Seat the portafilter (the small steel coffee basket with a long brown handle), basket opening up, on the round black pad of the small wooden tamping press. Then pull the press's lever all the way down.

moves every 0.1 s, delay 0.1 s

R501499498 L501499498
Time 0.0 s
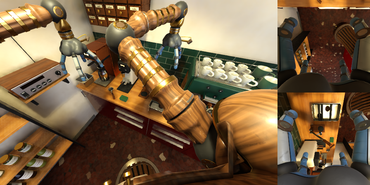C548 R556592417500600500406500466195t500390679i609500679m500609679r391500679e485531342 L411587380500600500594500534195t500610679i610500679m500390679r390500679e359531289

L501500500500501500500
R502497497 L502503503500503500500
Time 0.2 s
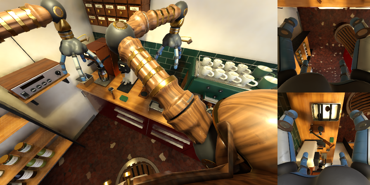C548 R556592417500600500406500466195t500390679i609500679m500609679r391500679e485531342 L411587380500600500594500534195t500610679i610500679m500390679r390500679e359531289

R503494496 L503507508501507501500
R503492494 L503510514501511501500
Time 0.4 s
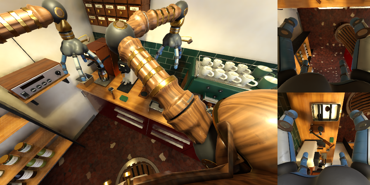C548 R557591417500600500406500466195t500390679i609500679m500609679r391500679e485531342 L411589381500600500595500531195t500610679i610500679m500390679r390500679e360532290

R503491493 L504513518501514501500
R503491493 L505515521501516501500
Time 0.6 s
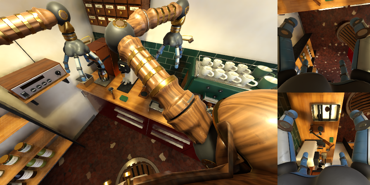C548 R557590415500600500406500466195t500390679i609500679m500609679r391500679e484530341 L412591385499600500598500521195t500610679i610500679m500390679r390500679e361534293

R503490492 L505516522502517501500
R503489492 L505517522502517501500
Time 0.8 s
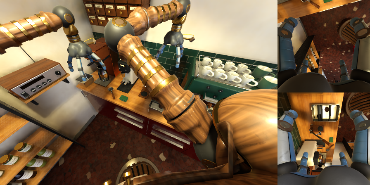C548 R557588414500600500406500466195t500390679i609500679m500609679r391500679e484529341 L413595390499600501600501508195t500610679i610500679m500390679r390500679e364536296

R503489492 L504517521502517501500
R503489492 L504516521503518502500
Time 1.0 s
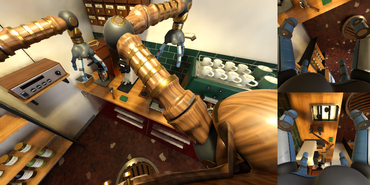C548 R558585413500600500406500466195t500390679i609500679m500609679r391500679e484528340 L413599395499600502600501495195t500610679i610500679m500390679r390500679e366539300

R503490491 L504516521503518501500
R504490491 L504516521502517501500
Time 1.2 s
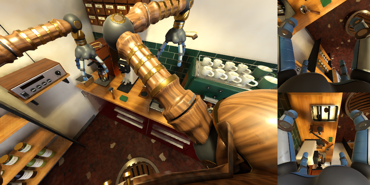C548 R558583411500600500406500466195t500390679i609500679m500609679r391500679e484526339 L414603400498600504598503481195t500610679i610500679m500390679r390500679e369542303

R503489492 L504516522502517501500
R503489493 L504517522503517501500
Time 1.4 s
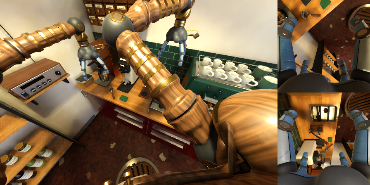C548 R559581410500600500406500466195t500390679i609500679m500609679r391500679e484525338 L415606405498600505595503468195t500610679i610500679m500390679r390500679e372545306

R503489492 L504517522503517500500
R503489491 L504516521503517500500
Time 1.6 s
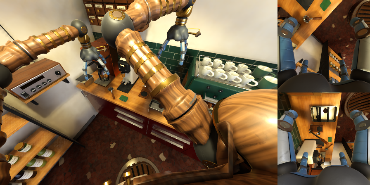C548 R559579408500600500406500466195t500390679i609500679m500609679r391500679e484524337 L415610410499600506590504456195t500610679i610500679m500390679r390500679e375547309

R503490492 L504516521503517500500
R503490492 L504516522503517501500
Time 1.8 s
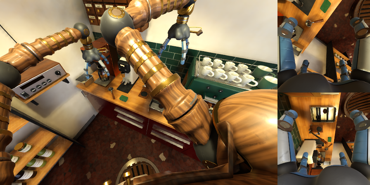C548 R560577407500600500406500466195t500390679i609500679m500609679r391500679e484523337 L416614416500600508583504444195t500610679i610500679m500390679r390500679e378550311

R503489492 L504517522502517501500
R503489492 L504517521502517500500
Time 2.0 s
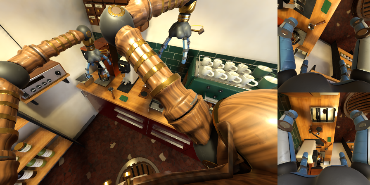C548 R561574405500600500406500466195t500390679i609500679m500609679r391500679e484521336 L417618421501600509575505434195t500610679i610500679m500390679r390500679e382553314

R503489492 L504516521503517500500
R503489492 L504516521503516500500
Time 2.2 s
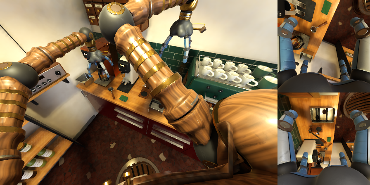C548 R561572404500600500406500466195t500390679i609500679m500609679r391500679e484520335 L418622426503600509565505424195t500610679i610500679m500390679r390500679e386556317

R503490492 L503515520503515500500
R502491492 L503514518502514500500
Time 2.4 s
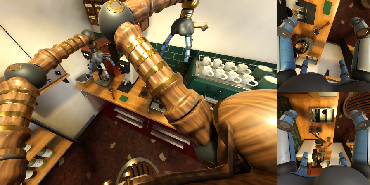C548 R562570402500600500406500466195t500390679i609500679m500609679r391500679e484519335 L419626431504599510555506417195t500610679i610500679m500390679r390500679e391559320

R501492493 L502511514502511500500
R501494495 L502506508502508500500
